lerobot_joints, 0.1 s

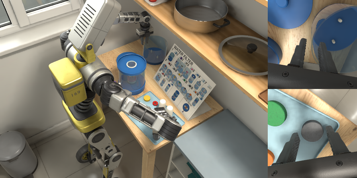R joints 74 67 -125 117 -124 52 -71, 281 -302 785, -1 0 -100, -71 -71 1, 53. L joints 85 25 -103 38 99 -77 -84, 605 290 930, 0 0 -100, 99 -11 0, 25. Torso joints 476. Base. Camera -286 -911 2134, 36 55 -75, 83 -56 0
{"right_j1.pos": 74.1, "right_j2.pos": 67.2, "right_j3.pos": -124.7, "right_j4.pos": 117.0, "right_j5.pos": -123.8, "right_j6.pos": 51.7, "right_j7.pos": -71.3, "right_grip.pos": 48, "left_j1.pos": 84.8, "left_j2.pos": 25.4, "left_j3.pos": -102.7, "left_j4.pos": 38.4, "left_j5.pos": 98.9, "left_j6.pos": -76.9, "left_j7.pos": -84.0, "left_grip.pos": 23, "t1.pos": 475.8, "forward.pos": 0.0, "left.pos": 0.0, "turn_left.pos": 0.0}

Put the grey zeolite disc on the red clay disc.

{"right_j1.pos": 72.4, "right_j2.pos": 65.9, "right_j3.pos": -124.7, "right_j4.pos": 115.2, "right_j5.pos": -124.8, "right_j6.pos": 50.2, "right_j7.pos": -70.5, "right_grip.pos": 48, "left_j1.pos": 84.8, "left_j2.pos": 25.4, "left_j3.pos": -102.7, "left_j4.pos": 38.4, "left_j5.pos": 98.9, "left_j6.pos": -76.9, "left_j7.pos": -84.0, "left_grip.pos": 23, "t1.pos": 475.8, "forward.pos": 0.1, "left.pos": 0.0, "turn_left.pos": 0.0}
